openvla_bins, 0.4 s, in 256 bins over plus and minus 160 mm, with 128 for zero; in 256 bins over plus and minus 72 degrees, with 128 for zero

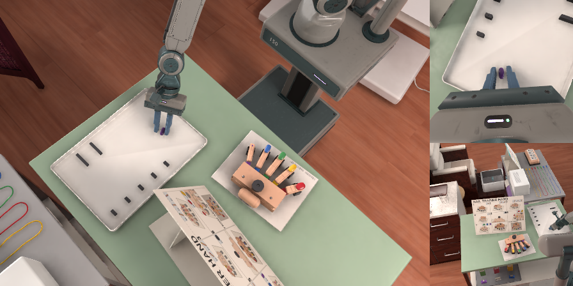R -159 -42 1137, -19 81 55, -96 -26 5, 22. Base. Camera 1904, 7 -40 -91

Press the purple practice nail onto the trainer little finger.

128 128 128 128 128 128 25 128 128 128
